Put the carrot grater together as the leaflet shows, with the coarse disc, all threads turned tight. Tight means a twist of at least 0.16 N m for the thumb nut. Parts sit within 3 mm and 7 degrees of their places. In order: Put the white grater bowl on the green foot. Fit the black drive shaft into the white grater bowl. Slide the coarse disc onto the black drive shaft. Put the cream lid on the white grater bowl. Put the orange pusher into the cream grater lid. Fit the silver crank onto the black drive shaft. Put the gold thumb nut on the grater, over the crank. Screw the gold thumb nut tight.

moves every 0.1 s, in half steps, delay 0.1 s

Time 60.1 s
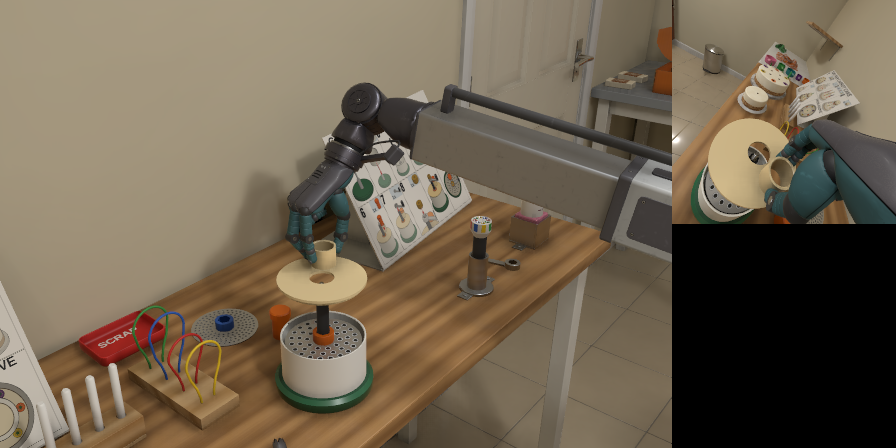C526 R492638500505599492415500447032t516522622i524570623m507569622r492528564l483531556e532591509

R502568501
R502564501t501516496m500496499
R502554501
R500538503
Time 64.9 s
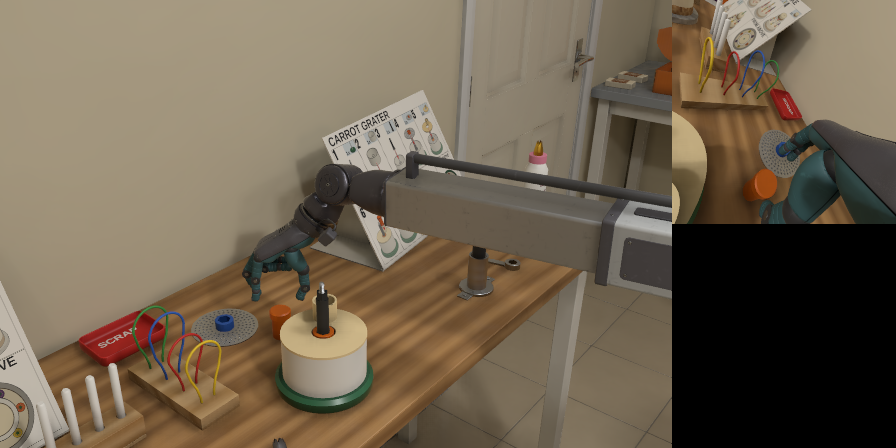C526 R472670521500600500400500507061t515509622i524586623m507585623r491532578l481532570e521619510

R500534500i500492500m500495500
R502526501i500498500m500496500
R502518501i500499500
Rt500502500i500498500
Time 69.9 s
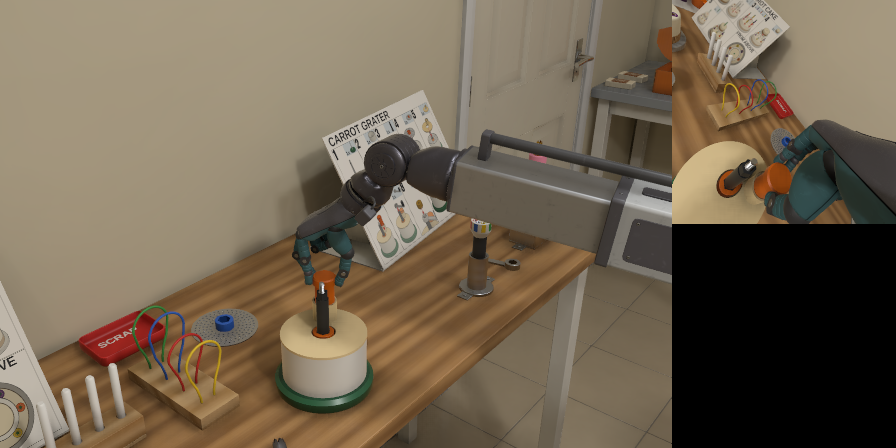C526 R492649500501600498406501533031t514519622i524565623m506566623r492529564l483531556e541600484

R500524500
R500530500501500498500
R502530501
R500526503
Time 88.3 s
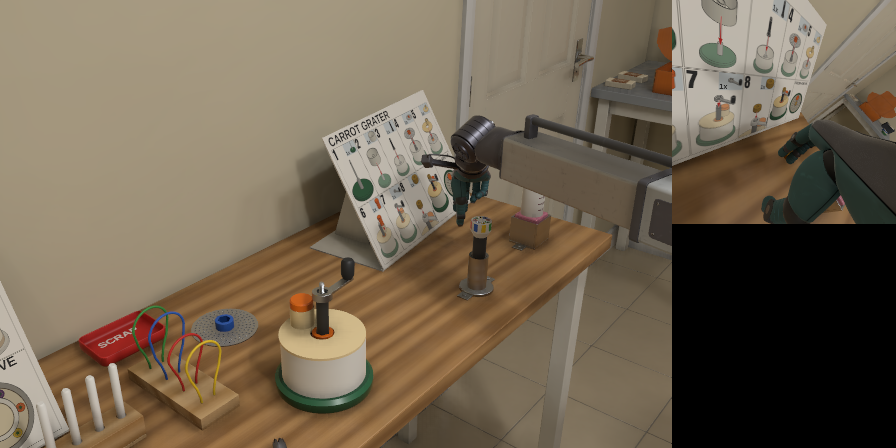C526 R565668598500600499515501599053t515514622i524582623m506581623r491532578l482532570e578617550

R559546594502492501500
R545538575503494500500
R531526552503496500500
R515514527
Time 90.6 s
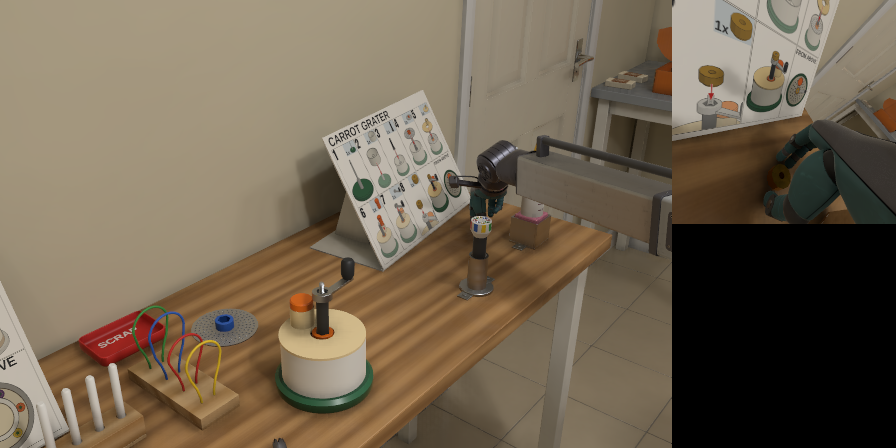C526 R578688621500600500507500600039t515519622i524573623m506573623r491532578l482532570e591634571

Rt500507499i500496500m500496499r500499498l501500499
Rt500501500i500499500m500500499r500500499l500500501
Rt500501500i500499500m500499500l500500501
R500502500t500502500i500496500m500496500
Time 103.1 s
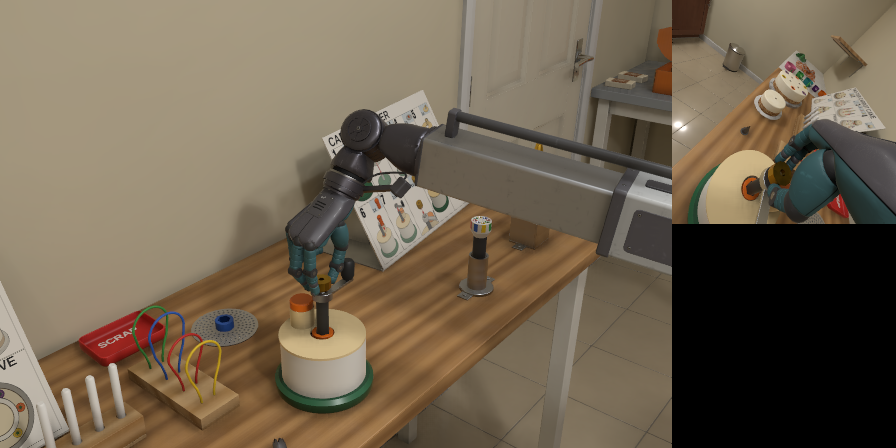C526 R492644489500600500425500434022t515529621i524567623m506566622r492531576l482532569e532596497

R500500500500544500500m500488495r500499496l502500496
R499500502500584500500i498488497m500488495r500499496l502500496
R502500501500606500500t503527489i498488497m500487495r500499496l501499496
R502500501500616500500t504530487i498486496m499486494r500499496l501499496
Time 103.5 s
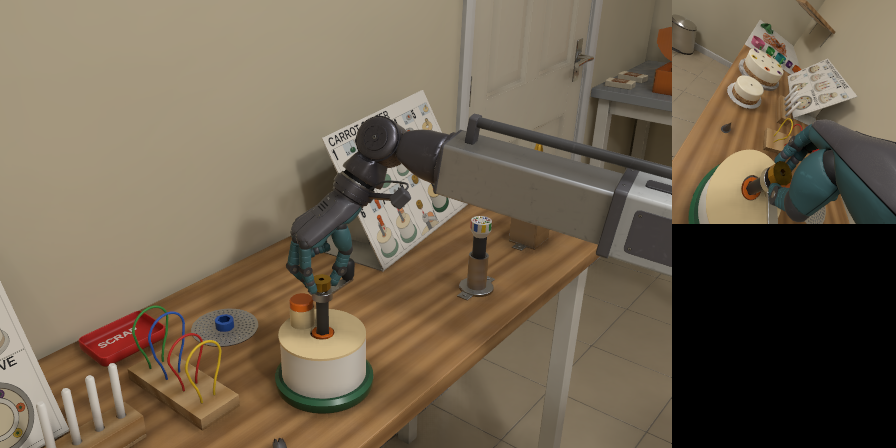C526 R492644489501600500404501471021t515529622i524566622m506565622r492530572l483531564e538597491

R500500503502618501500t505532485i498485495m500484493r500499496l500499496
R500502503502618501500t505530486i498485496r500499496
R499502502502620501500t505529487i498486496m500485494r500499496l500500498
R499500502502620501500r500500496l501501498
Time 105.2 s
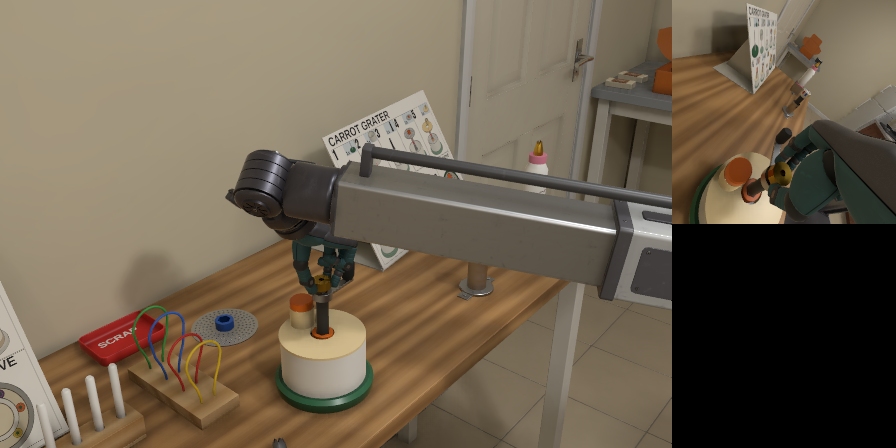C526 R492644488500600500571500570022t515528622i523566623m505565622r492529564l483531557e500596460

R502500504500496500500r499500500l499500500
R502500504498488499500i500501500m500501500r499500500l500500501
R500500503498454499500t500501500i500501500m500501500r500500501
R500500503500416500500t500499499i500503500m500503500r501500500l501500500
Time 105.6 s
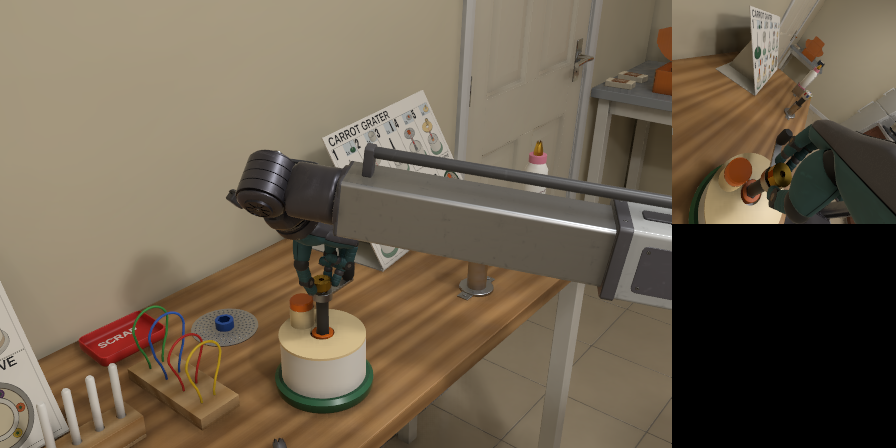C526 R493644488500600500568500574026t514526622i523567623m505566622r491528564l482531556e501596460

R503500502502394501500t500497499i500504500m500505500
R503500502502386501500t500497499i500502500m500503500r500500499
R502500501500382500500t500498500
R502500501500380500500i500501500r500500503l500500502
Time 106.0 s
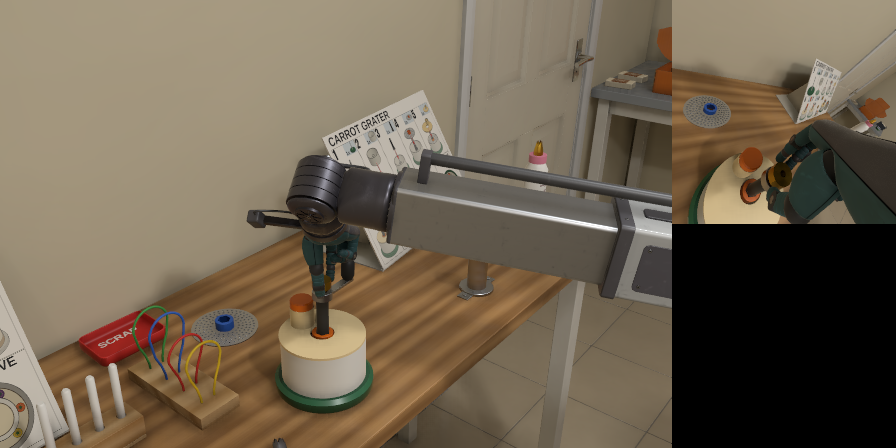C526 R493645489501600499491501600033t515523621i523571623m505571622r492528565l483531556e525597456

R500498503500378503500m501501500l500500508
R500498503500380503500r499502509l500501511
R502498504500382503500l500501506
R500500503499382502500t501501500r500501504
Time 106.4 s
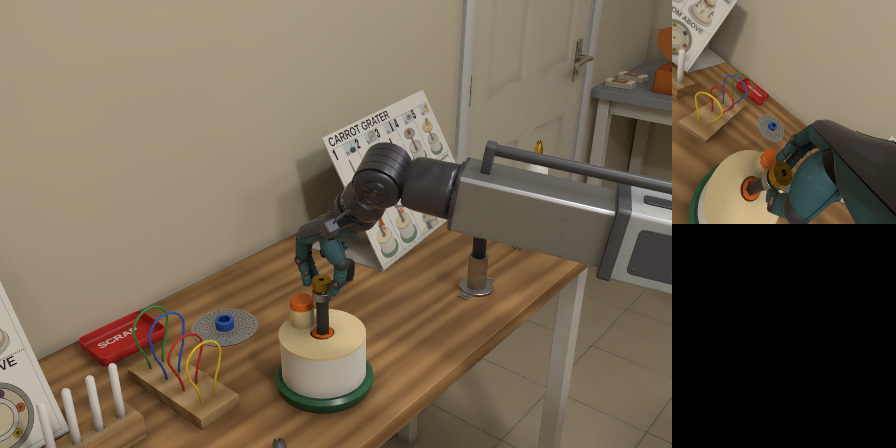C526 R493645488502600500416501554034t514522622i523572623m506571622r492529572l482531564e541597470

R499500504499382502500r500501503l500501502
R499498504497380500500r500501503l500501503
R499498504497380500500r500501503l500501505
R499498504496388502500
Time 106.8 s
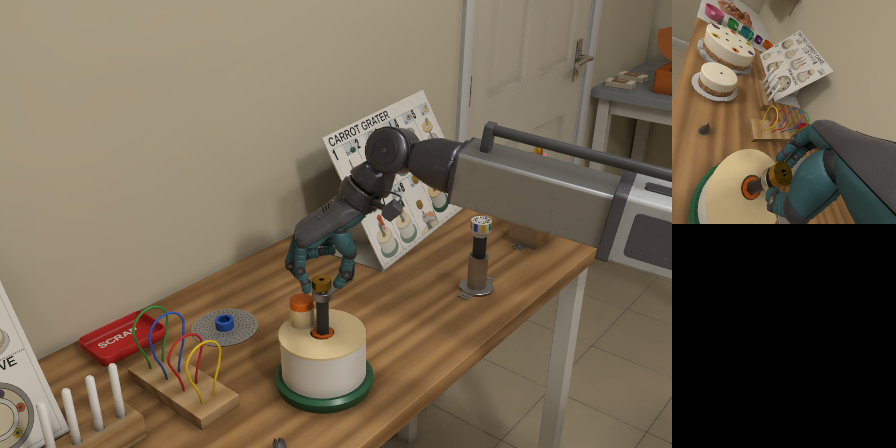C526 R492645488501600501402502480033t515523622i523572623m506572622r492531576l482532567e540597485

R500498503496430502500l500500503
R500498503497474500500
hold
hold
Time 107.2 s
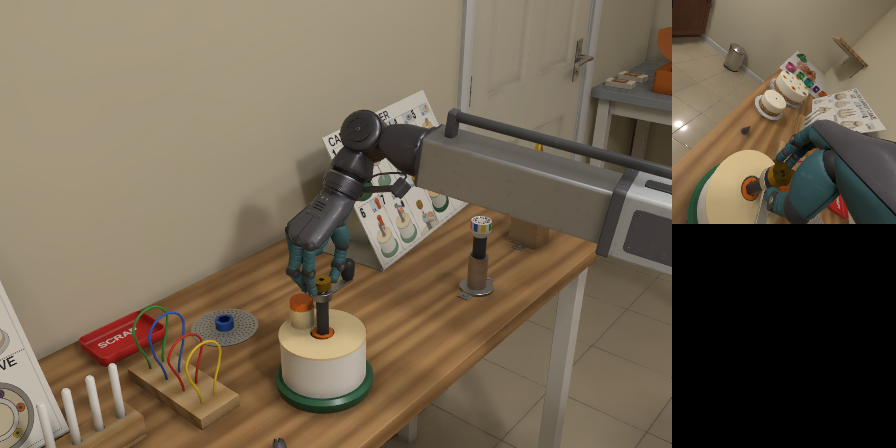C526 R492644488500600501426500432033t515523622i523572623m506572622r492531578l482532570e532596497

Rm500499500
Rt500504500i500497500m500496500
R500500503500502500500
Ri500497500m500496500
R502500501500502500500t500503500i500497500m500496500
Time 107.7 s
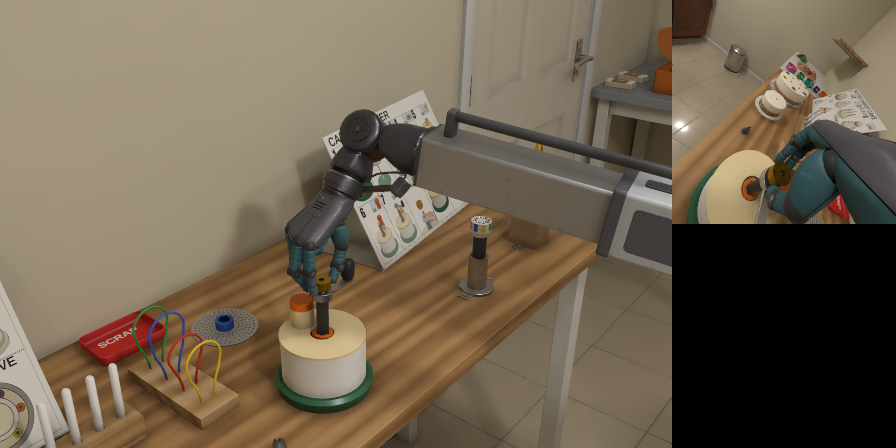C526 R492644489500600500426500433028t515526622i523569623m506568622r492531578l482532570e532596497

Rt500503500
R502500501500502500500t500498500i500497500m500501500
R500500503500508500500t500505499i500499500m500497499
R500500503500544500500t502519493i499492498m499490496r500499496l501500497
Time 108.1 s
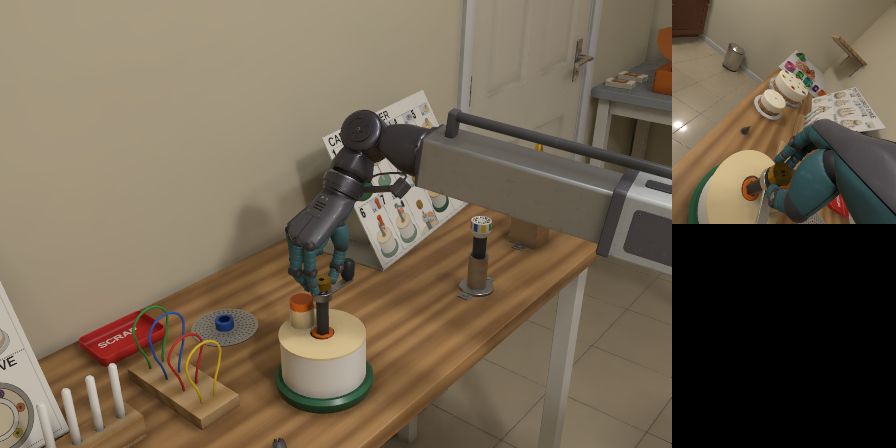C526 R492644488500600500425500434025t515526622i524567623m506567623r492531578l482532570e532597497

R502500501500584500500t503525491i498488497m499487495l502499496
R504500501500606500500t503525490i498487496r500499496
R502500501499616502500t504528488i498486496m500487494r500499496l502499496
R502500501500620503500t505530486i498483495m500485493r500499496l501499496
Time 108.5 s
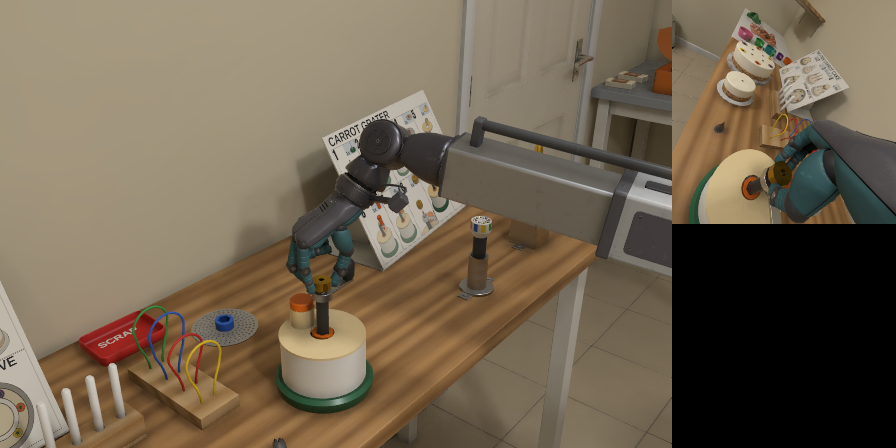C526 R492645489501600500402501481022t514529621i523567623m506565622r492530575l483531567e540597486

R502500501502620501500t505532485m500484493r500499496l501499496
R500500500502618501500i498483495r500499496l501499496
R500500500502618501500r500499496l501500497
R499500502501620498500t506530487i497484496m498485494r500499496l501500497
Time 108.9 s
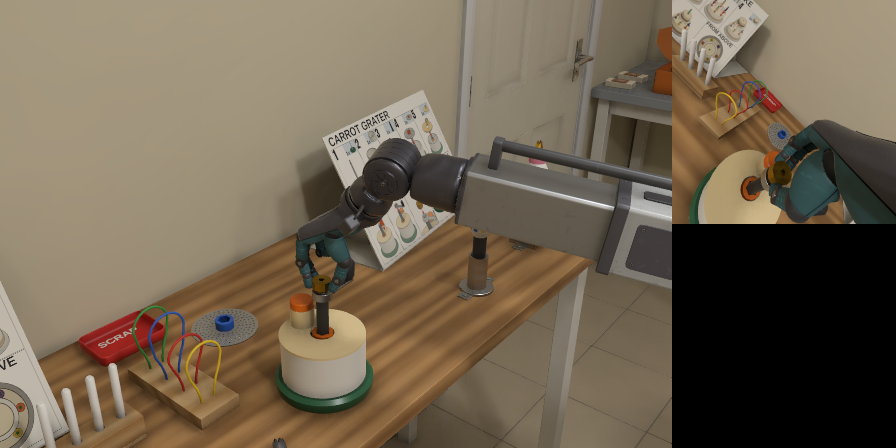C526 R493645489500600499424501565021t514529621i524566622m507565622r492529571l484530562e540597466

R499500502501620498500t506528488i497485496r500499496
R499500504501620498500t506527488i498486496m499486494r500500496l500501498
R499500504501620498500t505525489i498487496m500488495
R499500504501620498500t504524490i498488497m500490496r500500497l500501499
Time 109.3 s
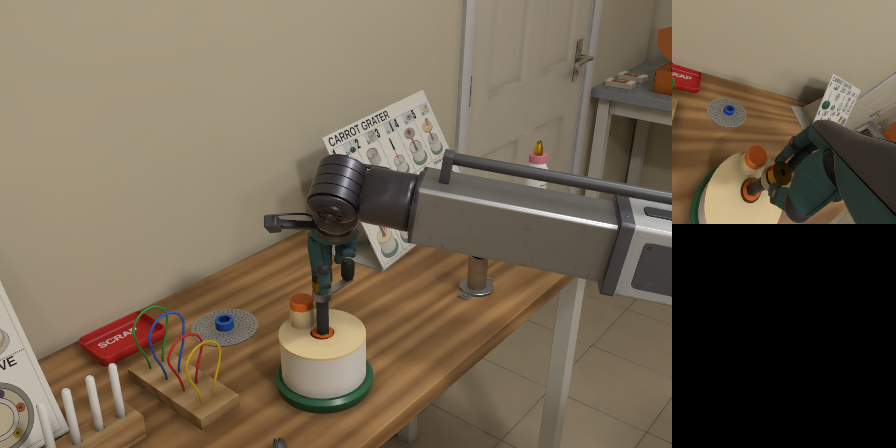C526 R493645488499600499502501600021t515529621i523566623m505564622r492528567l484530558e520597455

R499498504500612497500t504524491
R499498504500570497500t504524490r499501497
R499498504500526497500
hold
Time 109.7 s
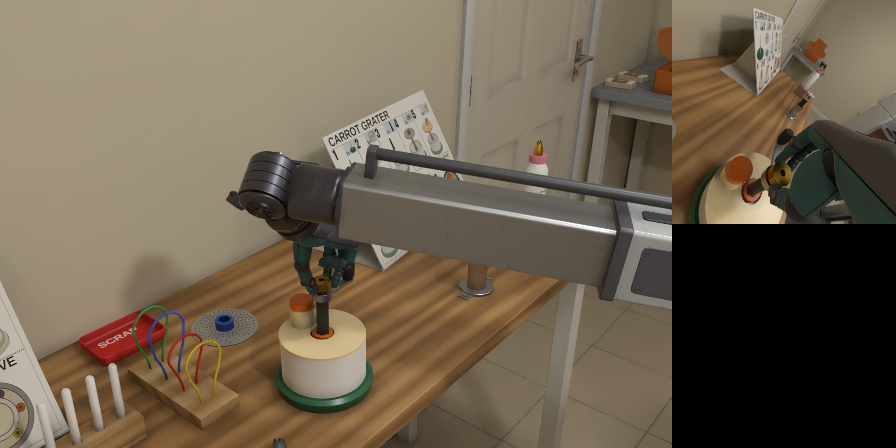C526 R492645488499600501569500572022t514529621i523566623m505564622r492528564l483531556e501596460

hold
R501498506500498500500t503518494i499491498m500492497r500500499
Rt501506498i500497499m500497499
R501498506498496499500t500500499i500501500m500501500r500499500l501500500
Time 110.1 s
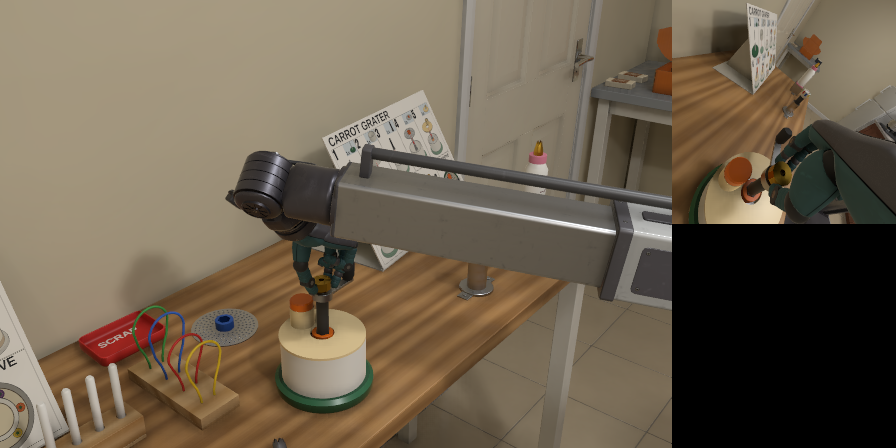C526 R493645488500600501570500571022t514528621i523566623m505564622r492529564l483531556e500597460

R501500506498490499500t500500499r499500500l501500500
R500500503500454500500t501500500i500501500m500501500r500500499l500500501
R500500503500416500500t501501500i500502500m500501500r500501500l500500501
R502500501500394500500t500499500i500504500m500503500l500500501
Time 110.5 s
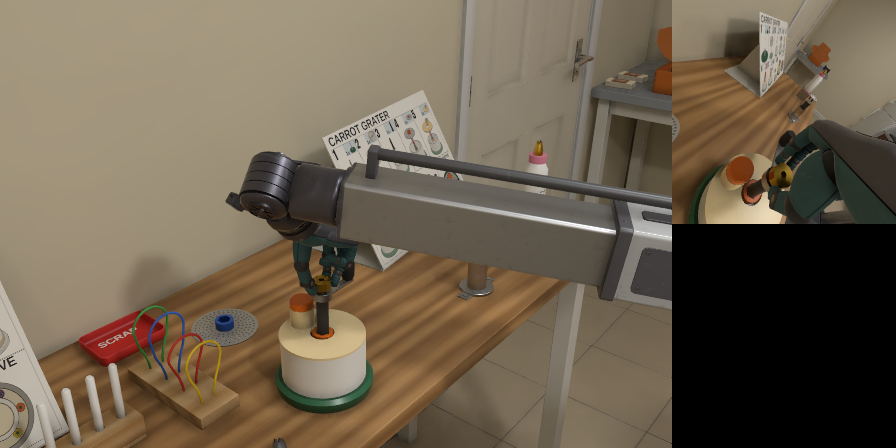C526 R492645488500600500551500586026t514526621i523568622m505566623r492529564l483531556e508597457

R502500501500384500500t499498500m500504500l501500500
R503498502500380500500i500501500m500503500r500500499l500500499
R500498503500380503500t500498500i500499500m500502500r500500501l500500502
R500500503500380503500i500499500r500500505
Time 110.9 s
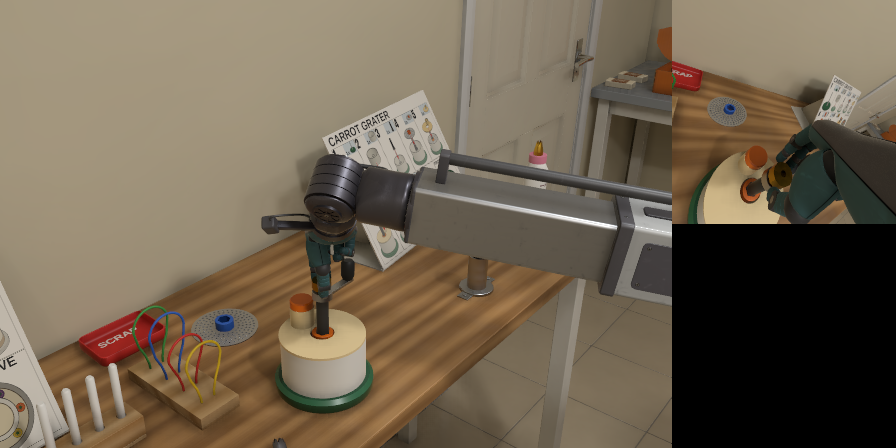C526 R492645488501600499479501598031t514524621i523571623m505570623r492529565l483531556e525597456

R502500501499380502500i500501500m501501500r500499506l500500507
R502498504499380502500m501501500r499501508l500501509
R502498504499382502500r499502508
R500500503499382502500i501501500r500501503
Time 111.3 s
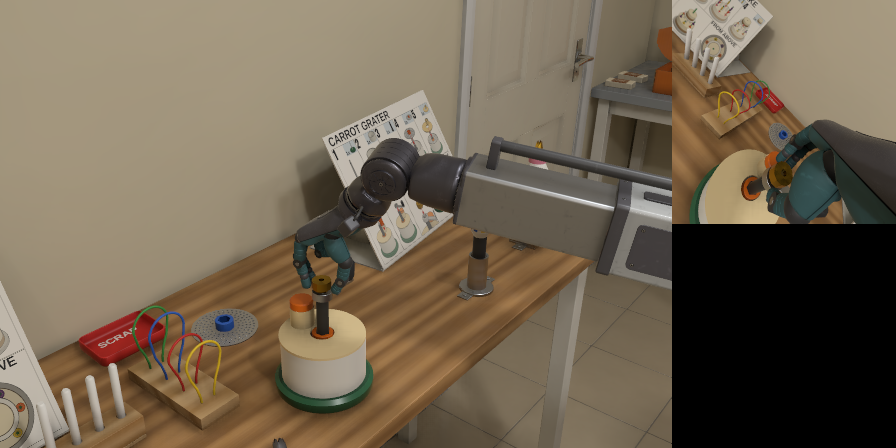C526 R492645488502600500410502544033t514523621i523571623m506571623r492529571l483531563e541597470

R499500504498380503500r500501503l500501502
R499498504496380502500r500501502l500501502
R499498504497388500500l500501502
R500498503497430500500l500500504
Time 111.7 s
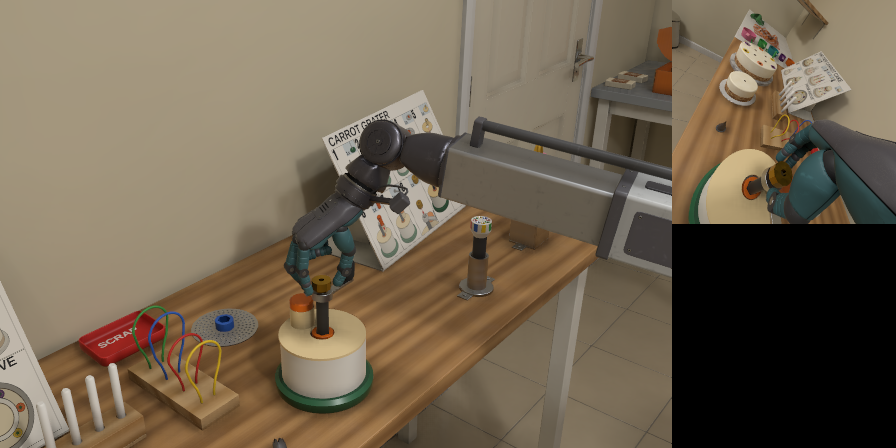C526 R492645488501600501414501449034t514523621i524572623m506571623r492531577l482533567e534597495

R500498503497474500500
Rl500500501
Rl500500501
Rt501501500i500501500m500499500
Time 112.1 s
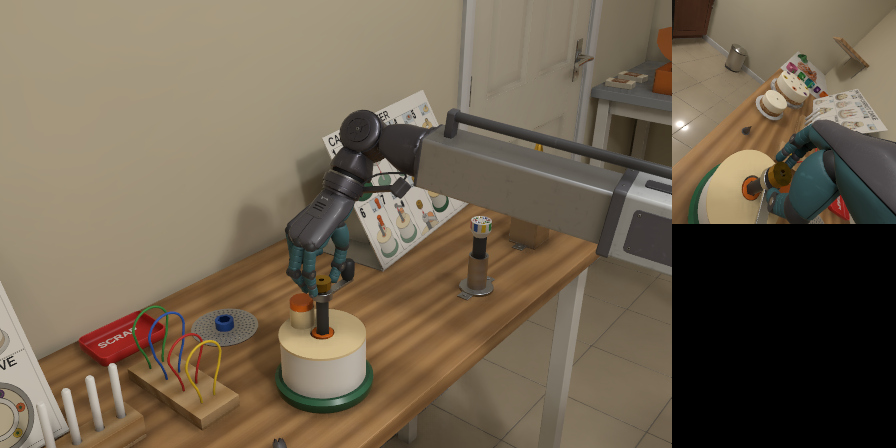C526 R492645488500600500427500432034t514523621i524572623m506571623r491531578l482532570e532597497

Rt501504500i500498500m500496500
Ri500494500
R499498502500502500500i500492500m500496500
Rt500503500i500498500m500496500
R502500501500502500500t500499500i499502500m500501500
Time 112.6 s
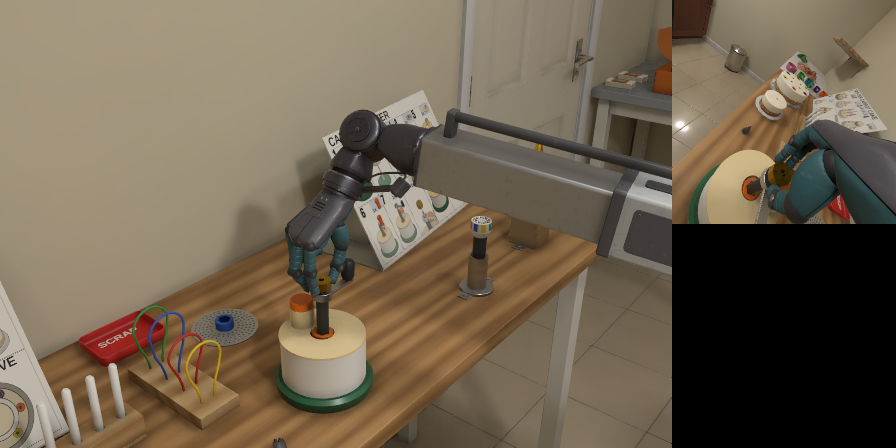C526 R492645488500600500426500433026t515526621i524567623m506567623r491531578l482532570e532597497

Rt501512497i499496499m500495498r500499498l501500499
R500500503500502500500t503524491i498488497m499489495r500499496l501499496
R500500503500510500500t502520493i499490498m499490496l502499496
R502500501500544500500t502520493i499490498r500499496l502499496
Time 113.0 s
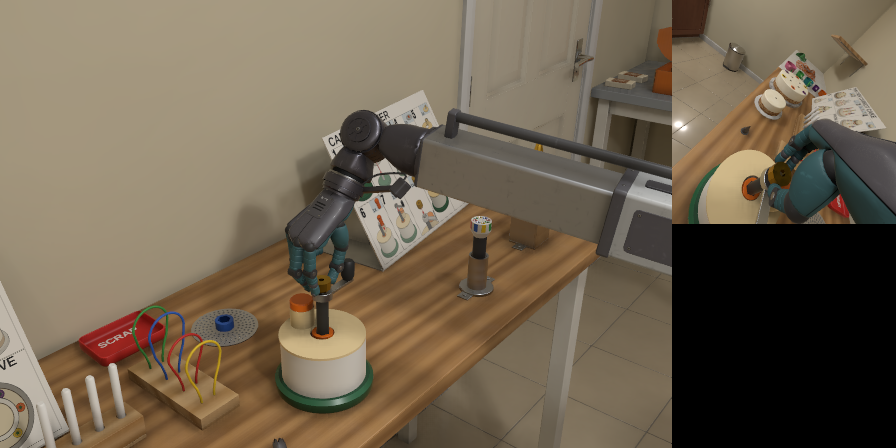C526 R492645489500600500425500434023t515528621i524567622m506565622r492531577l482532569e532597497

R502500501500582500500t502521492i498489497m500490496r500499496l501499496
R500500503499606502500t503523491i498488497m500489496r500499496l501499496
R500500503499616502500t504527489i498486497m500487495r500499496l501499496
R502500501502620501500t504530487i498485496m500486494r500499496l501500497
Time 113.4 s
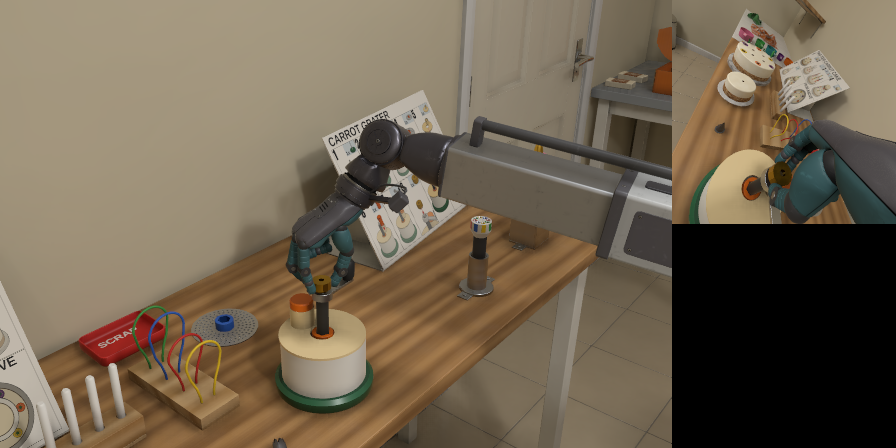C526 R492645489501600500402501481022t515529621i523566622m506565622r492530572l483530563e540597486

R500502503502618501500t504531486i498484496m500485494r500499496l500500497
R499502502502618501500t504530486i498484495r500499496
R499502502501618498500t504529486m499486494r500499496l500501498
R499502502501620498500t505528487i498486496r500500496
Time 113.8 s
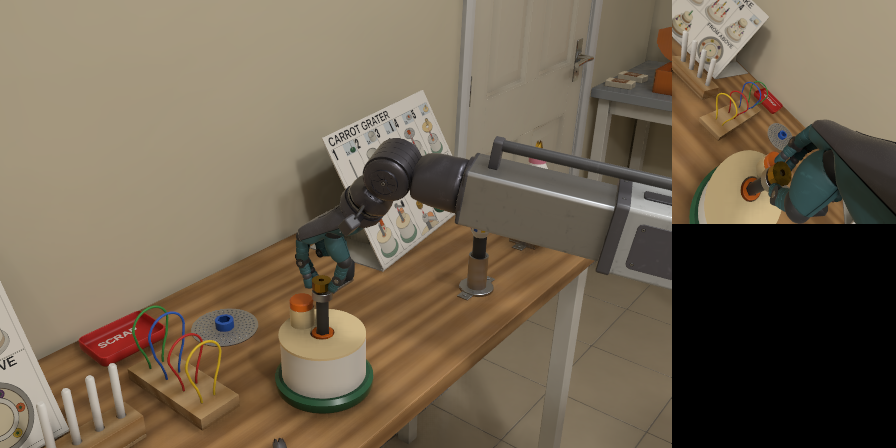C526 R493645488500600499423501564021t514529621i524566623m507565622r492528568l483530559e540597466

R500500503501620498500t505527488i498487496m499487494l500501499
R499500504501620498500
R499500504501620498500t505526489m499487495r500501497
R500500503501622498500
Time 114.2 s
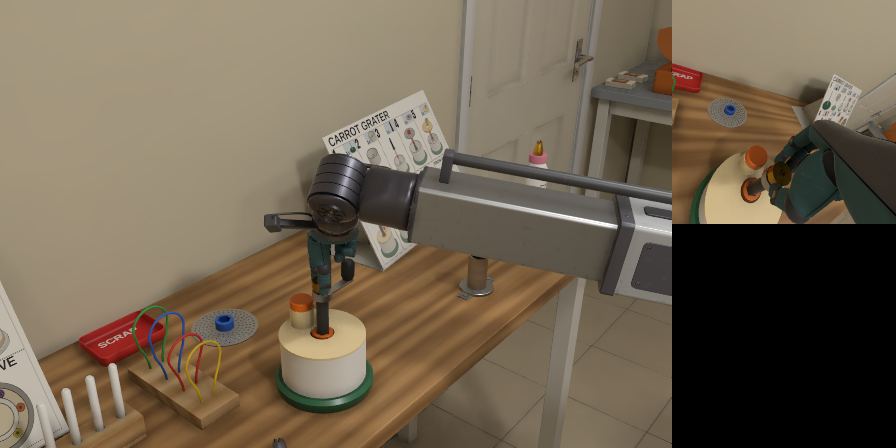C526 R493645488499600499514501599022t514529621i524566622m507565622r492528565l483531557e514597455

R500500503500612497500t505528488
R499500504500570497500t505529487i498486496
R501500506500526497500
hold
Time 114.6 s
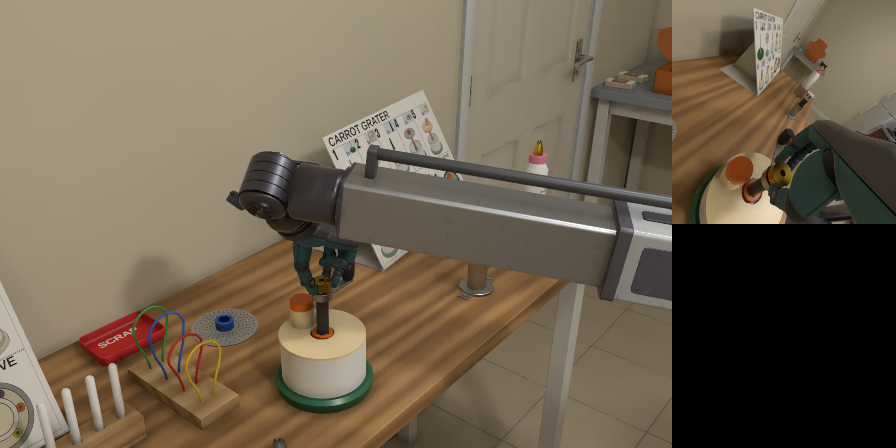C526 R492645488499600501569500572021t514529621i524566622m506565622r492529564l483531556e501597460

hold
R502500504498498499500t504522492i498489498m500490496
R501500506498496499500t501508498i499496499m500497499r500500499
Rt499500500i500501500m500501500r500500501l501500500
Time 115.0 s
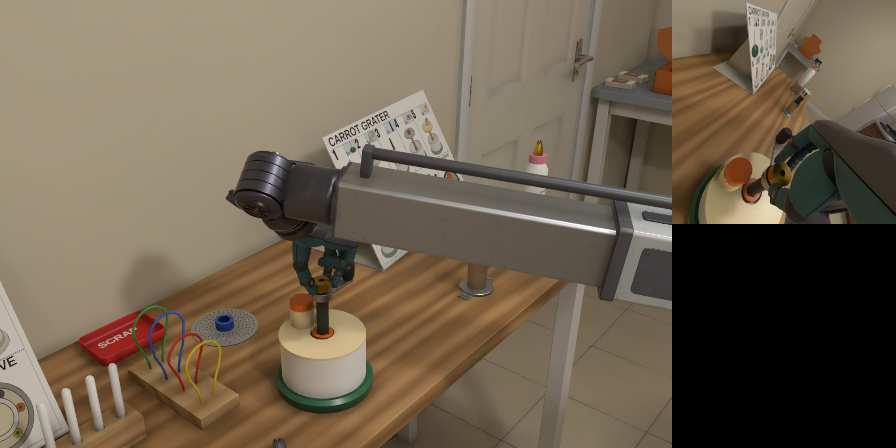C526 R492645488500600500570500571022t515528621i524566623m506565622r492529564l483531556e500597460

R502500504500490500500t500500499r499500500l500500499
R500500503500454500500t500500499i500501500m500501500r500500499l499500500
R500500503500416500500i500501500m500501500r500500499l500500501
R500500503500394500500t500498500i500503500m500503500l500500501
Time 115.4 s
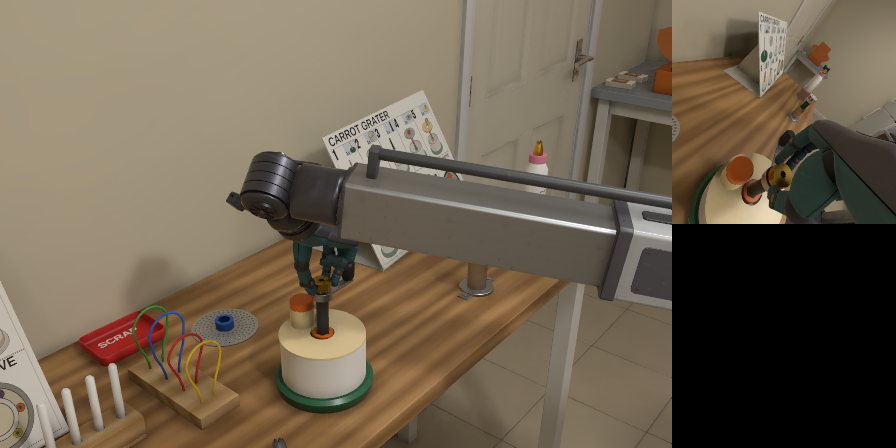C526 R492645488500600500559500581026t514526621i524567622m506566622r492529564l482531556e504597458

R502500504500384500500m500503500
R503500502500380500500i500501500
R502500501502380501500i500499500
R500500503500380503500t500499500r500500502l501500502
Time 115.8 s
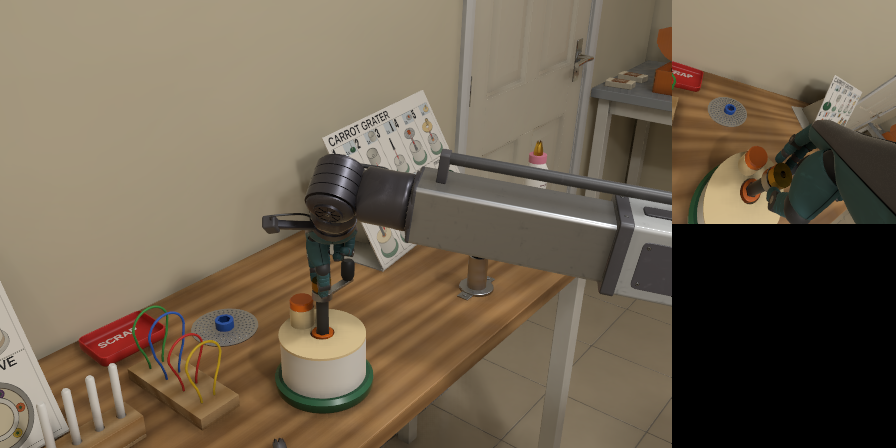C526 R492645489501600499479501598031t515524621i524570622m506570622r492529564l482531556e526597456

R500498503499380502500i500501500m500501500r499501505l500500505
R500498503499382502500i500502500m500502500r499501506l500500507
R500500503500380503500t500500501r500500503l500501509
R502500504499380502500i500502501r500500506l500501505
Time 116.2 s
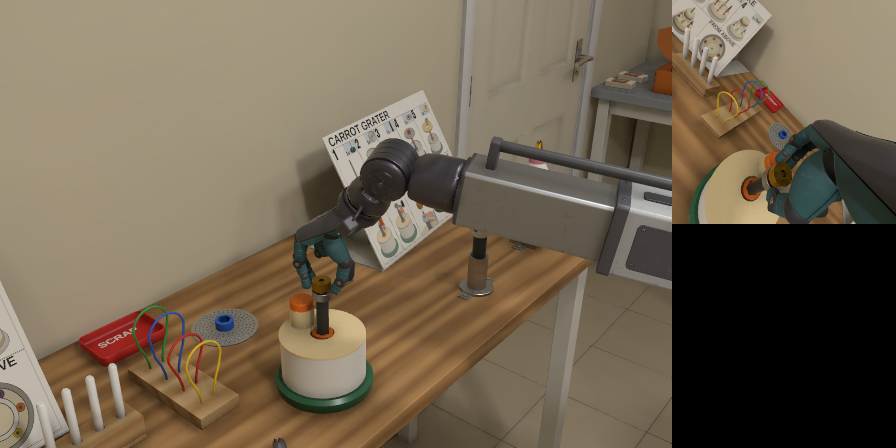C526 R492645488502600500406501535032t514523621i524570622m506571622r492530570l482531562e542597475

R502498504499380502500r500500505
R499498504496380502500i500501500l500501502
R499498504497388500500r499502504l500501505
R499498504497430500500
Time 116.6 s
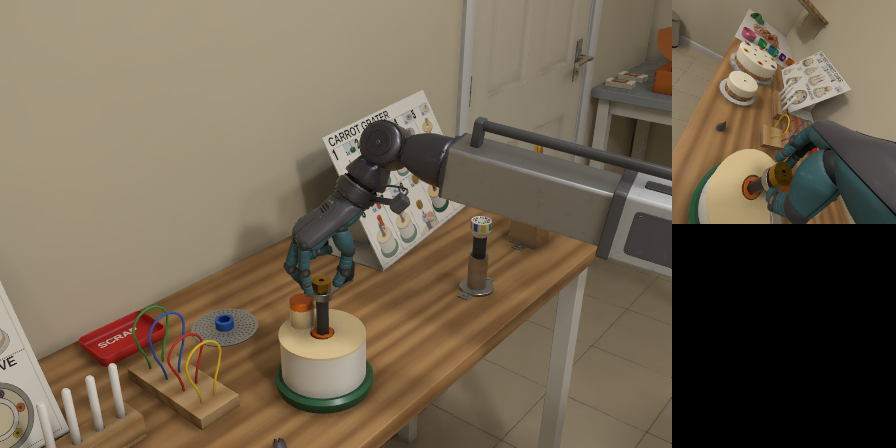C526 R492645488501600501409501458033t514523622i524572623m506572622r492530575l482532566e537597491

R500498503r500501502l500500502
R502498501497496500500l500500501
hold
Rt501502500
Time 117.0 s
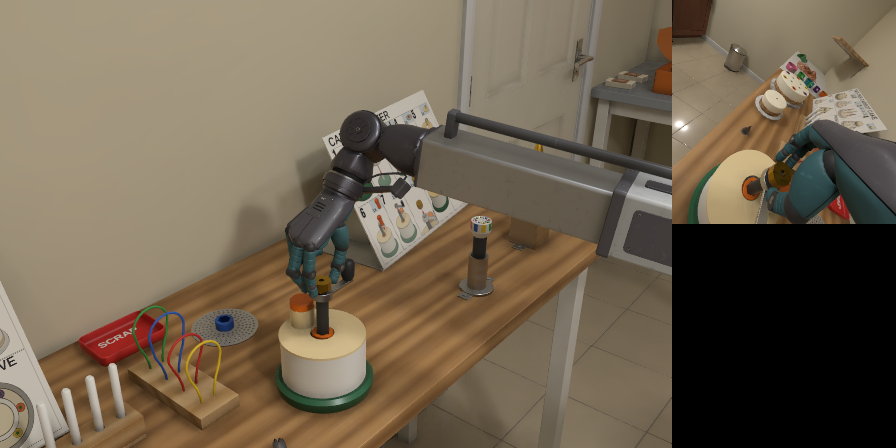C526 R492645488500600500426500432033t514523622i524572623m506572622r491531578l482532570e532597498

Rt501505500i500496500m500496500
Rt500505500
R502500501500502500500t500505500m500496500
Rt500499500i500496500m500496500
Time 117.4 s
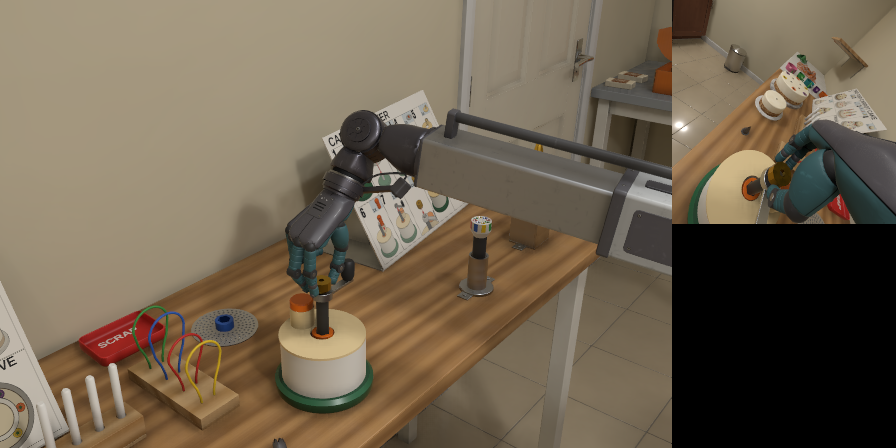C526 R492645488500600500426500432027t515527622i524569623m506569622r491531578l482532570e532597498

Rm500496500
R499500502500502500500t500502499i500501500m500501500
Rt502517495i499496499m500496498r500500498l501500499
R502500501500508500500t503530489i498489497m500488495r500499496l501499496
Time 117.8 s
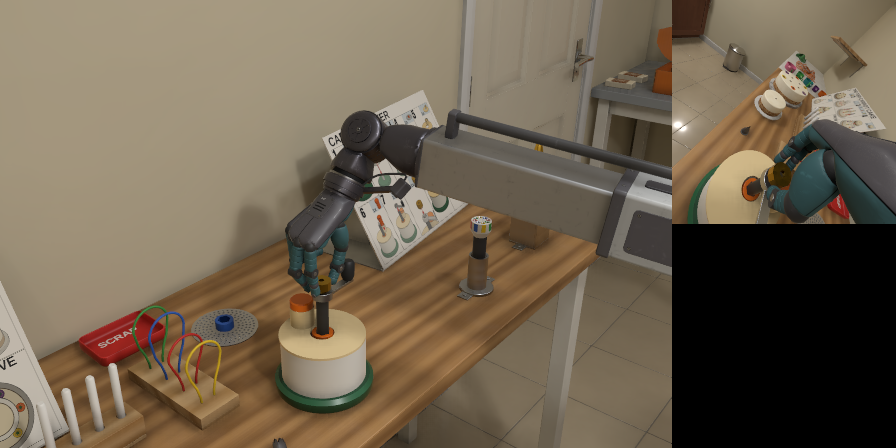C526 R492645488500600500425500434026t515526622i524567623m506567623r491531578l482532570e532597497

R502500501500544500500t505535483i497483495m499484493r500499496l502499496
R500500500500584500500t505533484i497483495m499484493r500499496l502499496
R500500500500606500500t506533484i498482495m499484493r500499496l502500496
R500500500500616500500i498482495r500499496l501499496
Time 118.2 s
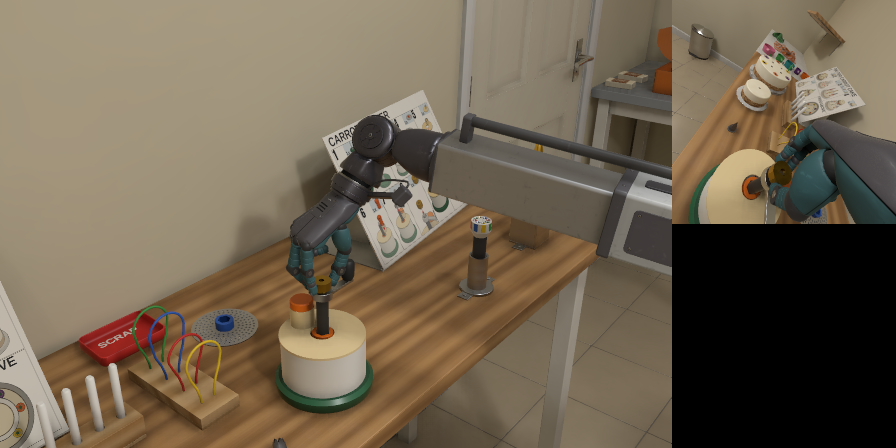C526 R492645489501600500408501461021t514530621i523567623m505565622r492530574l483531566e538597491

R500500500500620503500t506531485i498483495m501486494r500499496l501499496
R500500500502620501500t505529487i497484495m501488495r500499496l500499496
R497500500502620501500t505526489i497486496m501490496r500499496
R497500500502620501500t505524491i497487497r500499496
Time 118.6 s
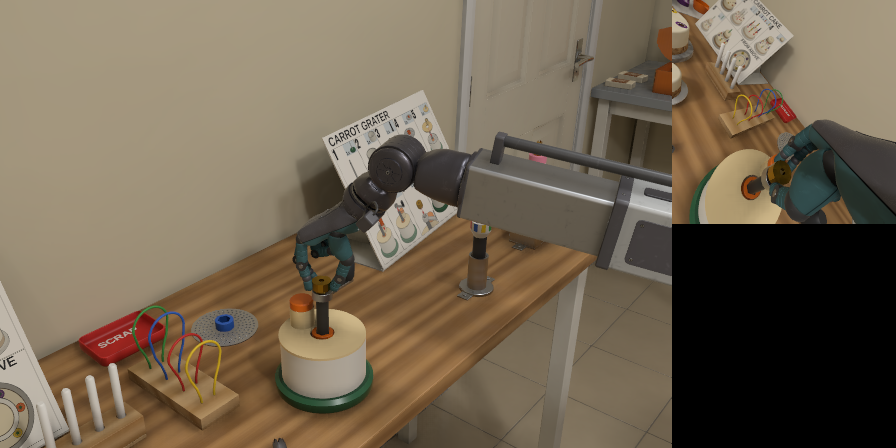C526 R493645488501600499417501555020t513530621i524566623m506565622r492529569l484530559e539597466

R499500502502620501500t505522491i498489497m500492497r500500496l500501499
R498500503501620498500t505520493i498489498r500500496l500501499
R498500503501622498500t504519493i498490498m500493498
R499500504501620498500t504521492i498489497m500492497r500500497
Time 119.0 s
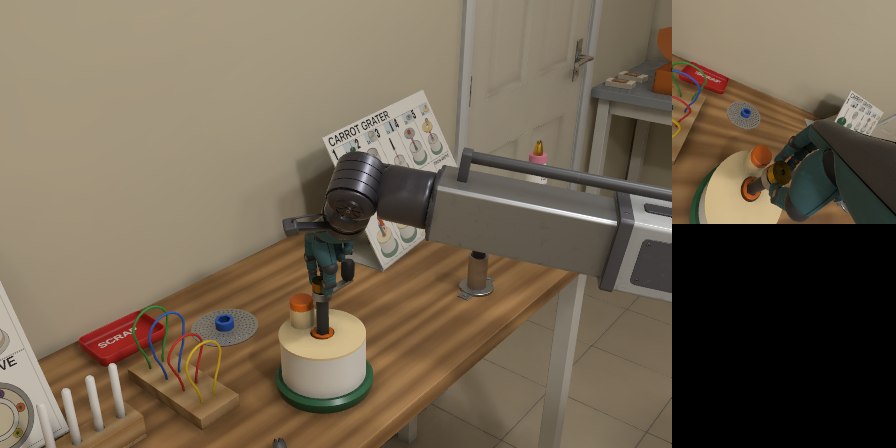C526 R493645488500600499480501598021t514530622i524567623m506565622r492528566l483531557e526597456

R499500504501620498500l501500500
R499500504501612498500
R501498506500570497500t505524490i498488497m500491496
R501498506500526497500t506526489i498487497m500490496
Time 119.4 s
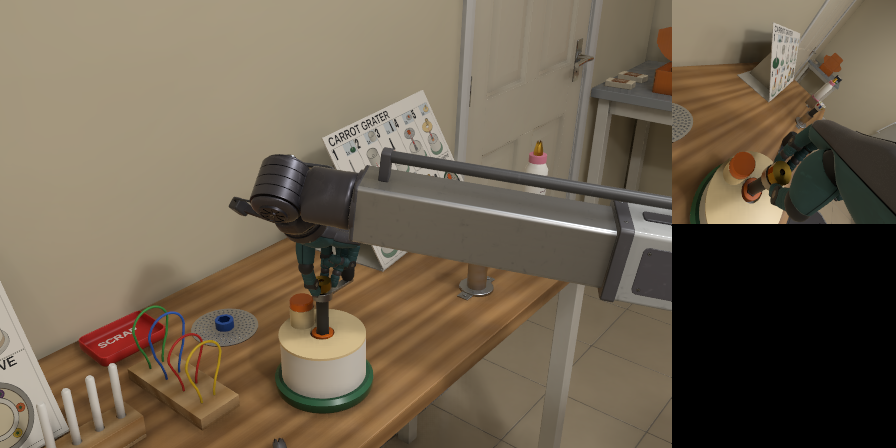C526 R493645488499600500562500578021t513529622i524566622m505565622r492528565l483531556e503597458

Rt506527489i498486497m500489496
hold
Rt505521492i498489497m500492497
Rt502507498i499497499m500497499r500500499
R501500506500498500500t500500499i500501500m500501500r500500501
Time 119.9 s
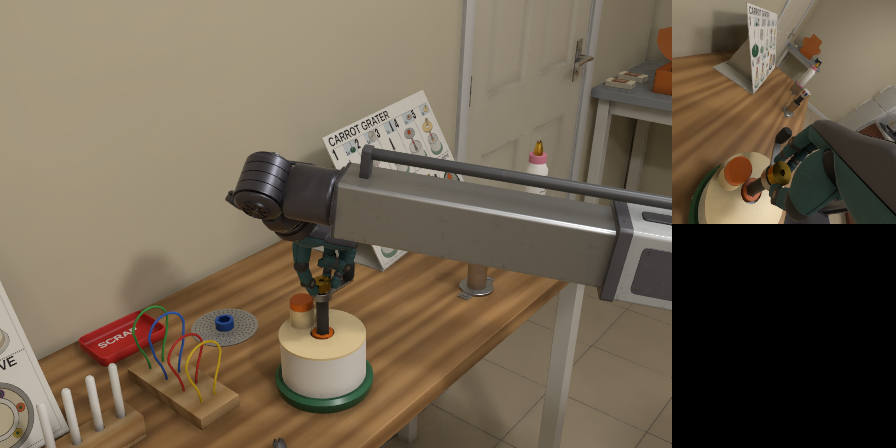C526 R492645488500600500571500571021t513529622i524566623m505564622r492528564l483531556e500597460

R501500506500496500500t500500499i500501500r499500500
R501500506500490500500t500501500i500502500m500501500r500500499
R500500503500454500500t501501500m500501500r500500499
R500500503500416500500t501499500i500503500m500504500
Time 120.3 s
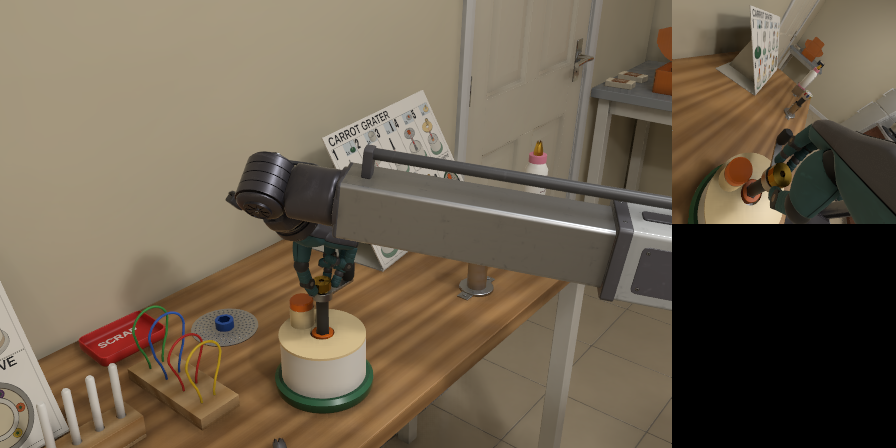C526 R493645488500600500568500573026t513526622i524567623m505566622r492528565l483531557e501597460

R503500502500394500500t501498500i500503500m500504500
R503498502500384500500i500501500
R500498503500380500500m500500499
R499500502500380503500t500498500m501500500r500500503l500500502
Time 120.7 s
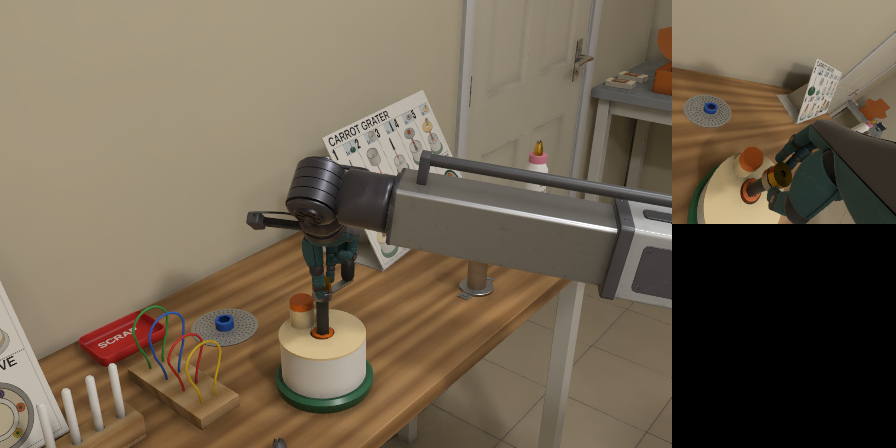C526 R493645489501600500501500600031t514524622i524570623m505570622r492528565l483531557e520597455

R502500501500380503500t501499500i500501500m501501500r500499505l499500508
R502498501499382502500m501502501r499502508l499500506
R500498503499380502500r499502506l499501509
R500498503498382503500
